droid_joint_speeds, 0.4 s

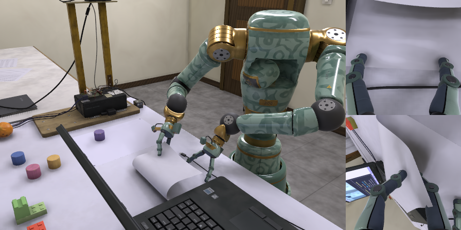R joints -30 34 20 134 17 -52 -136, 323 -325 50, 78 -16 -61, -52 39 -76, 0, tips 0 -1 97, 0 7 99. L joints 67 -5 -105 91 -163 58 -18, 333 -215 8, 48 -52 -70, -74 -68 0, 83, tips 0 50 96, 0 -49 96. Torso joints 311. Camera 1028 -155 500, -90 -17 -41, -18 98 0

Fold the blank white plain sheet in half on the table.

[-0.35, -0.21, -0.13, 0.02, -0.35, 0.66, -0.16, 1.00, 0.000, 0.000, 0.000, 0.000, 0.000, 0.000, 0.00, 0.00, 0.00, 0.00, 0.00, 0.00, 0.00, 0.12, 0.000, 0.000, 0.000, 0.000, 0.000, 0.000, 0.000]
